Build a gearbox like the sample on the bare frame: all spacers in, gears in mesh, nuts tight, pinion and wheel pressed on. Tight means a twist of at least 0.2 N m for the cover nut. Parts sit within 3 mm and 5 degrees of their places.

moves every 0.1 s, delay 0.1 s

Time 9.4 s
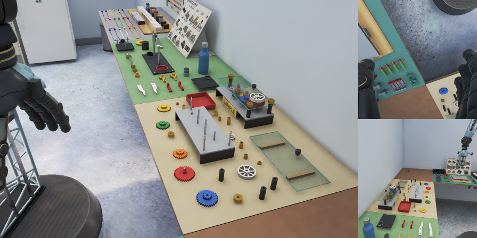C532 R424588366500600500517500599152t500408676i530590678m500590678r470590678e391411393

hold
B505500500
B516500500
B532500500
B546500500
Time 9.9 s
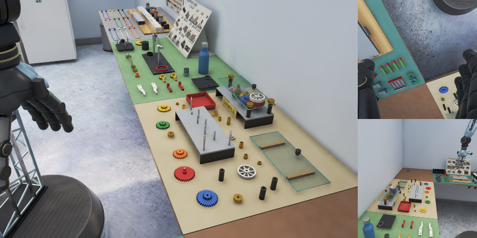C532 R430587365501600500517500599152t500408676i530590678m500590678r470590678e397411392

B555500500
B559500500
B558500501
B551500501
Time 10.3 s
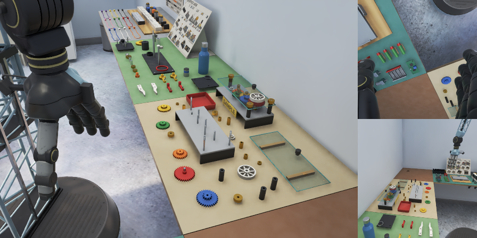C532 R453588361500600500516500599152t500408676i530590678m500590678r470590678e420411388

B539500500
B524500500
hold
hold
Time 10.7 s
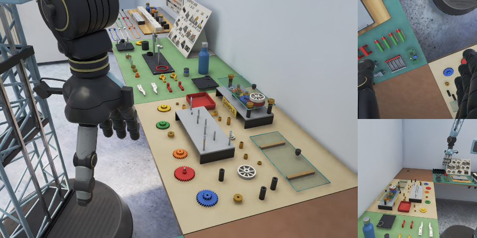C532 R464588360500600500516500599152t500408676i530590678m500590678r470590678e431411386

hold
hold
hold
hold
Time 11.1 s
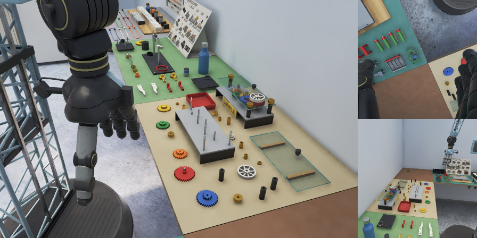C532 R464588360500600500516500599152t500408676i530590678m500590678r470590678e431411386

hold
Ri500502499r500502499
Ri500510495r500510495
Ri500520490r500520490
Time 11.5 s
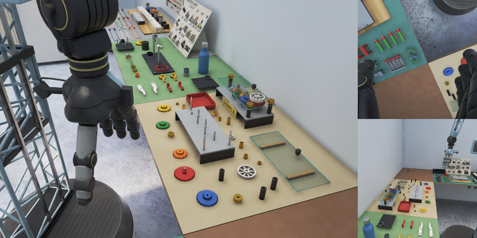C532 R464588360500600500516500599152t500408676i530593677m500590678r470593677e431411386

Ri500523487r500523487
Ri500524484r500524484
hold
Ri500510492r500510492
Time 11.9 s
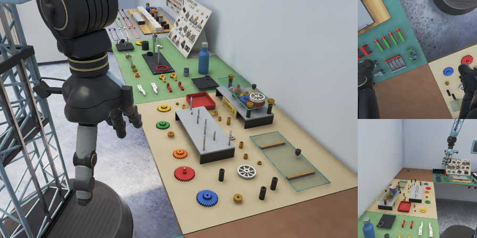C532 R464588360500600500516500599152t500407676i530621660m500590678r470621660e431411386

hold
hold
R507500505500499500500t500503500m500497500
R515500512500498500500t500507500m500494500
R527500521500497500500t500509500m500491500
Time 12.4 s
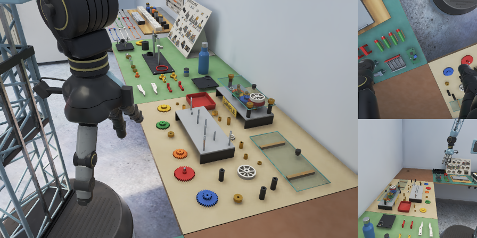C532 R465588361500600500516500599152t500409676i530624657m500588678r470624657e433411387

R536500528500496500500t500510500m500490500
R543499534501494500500t500510499m500490499
R547499537501493500500t500508499m500490499
R548500537501492500500t500507500m500490500
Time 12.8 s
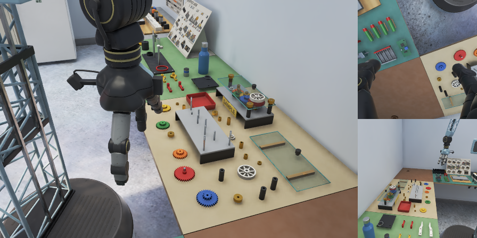C532 R480588373500600501509499600130t500422676i530624657m500575678r470624657e444411395

R548500538501491500500t500506500m500490500
R548500538501491500500t500507500m500489500
R548500537501491500500t500507500m500488500
R547501537501490500500t500508500m500488500
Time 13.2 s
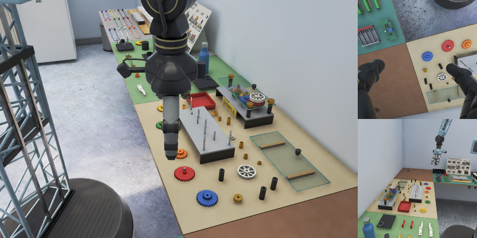C532 R500587388500600502497498600110t500429676i530624657m500562678r470624657e455414403

R548500537501490499500t500508500m500489500
R548500537500490499500t500509499m500489498e526509522
R547500537501490500500t500509500m500489493e526511523
R548501538501490500500t500509500m500488488e525513521
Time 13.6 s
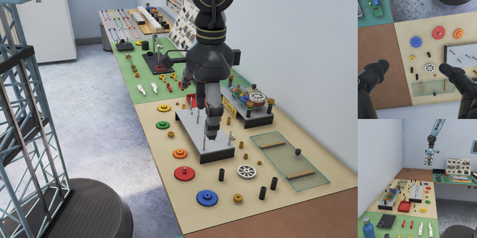C532 R519588403499600503483497598087t500438676i530624657m500548677r470624657e466418411

R548501537501491500500t500510500m500489485
R547501537501491500500t500509500m500490489
R547501537501491499500t500509497m500491494
R548501538500492499500t500510492m500490498
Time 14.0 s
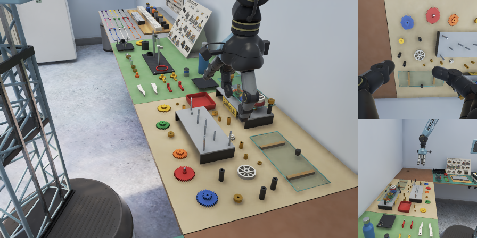C532 R538588418498600504470495595062t500448676i530624657m500533661r470624657e475425418

R548501537500492499500t500511487m500494500
R546502536501493500500t500511485m500495500
R541502532501494500500t500510489m500496500
R532502525500496500500t500509494
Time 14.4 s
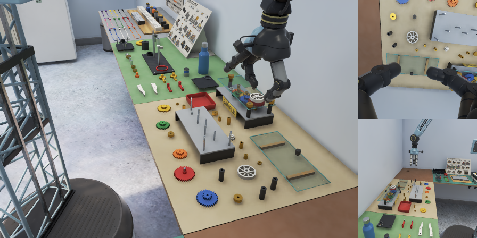C532 R557589433497600505460494591039t500463662i530624657m500525660r470624657e484433426

R522502518500497499500t500507498
R511501509t500506500
R503501502t500505501
R500500499t500502500m500498499
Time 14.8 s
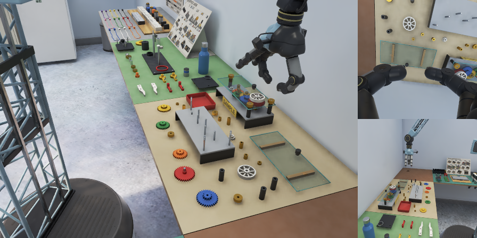C532 R565589440497600505457494590028t500471658i530624657m500523660r470624657e487437429

Rt500506497i500497503m500490495r500497503
Rt500502500i500500499m500499500r500500499
R500501500t500503499i500499500m500497499r500499500
R500504499t500501501i500502498m500505502r500502498e500504501
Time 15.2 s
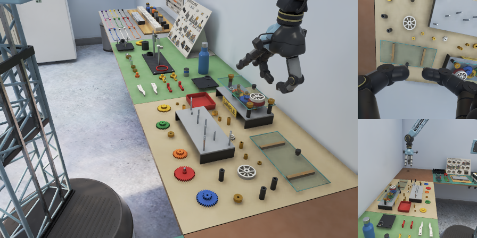C532 R565589440498600505457495590020t500475657i530623659m500518658r470623659e487437429

R500509500e500509501
R499514500e500514501
R499518500m500502501e500518500
R500523500e501522500
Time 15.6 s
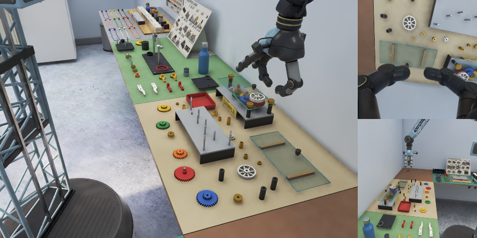C532 R565594440498600505457495590023t500476658i530625656m500521659r470625656e487442429

R500527500e502525500
R500526500e502525500
R500523500e500523500
R500521500e500522500
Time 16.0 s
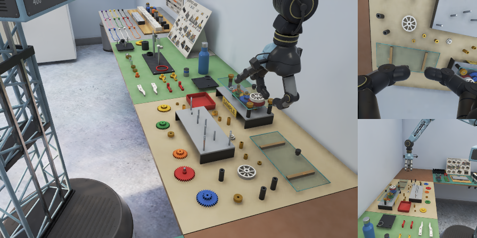C532 R565604440498600505457494590023t500476657i530625657m500522660r470625657e488452429

R500521500e500521500
R500520500e500520500
R500521500e500521500
R499521500e500521500
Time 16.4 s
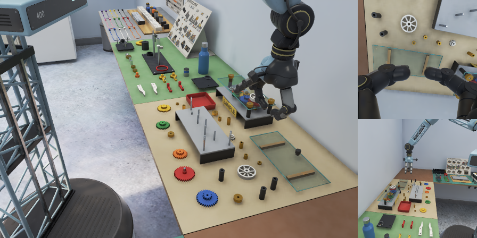C532 R565613440498600505457495590023t500476657i530625657m500522660r470625657e488460429

R500520500e500521500
R500519500e499520500
R500521500e500522500
R500522500e500522500
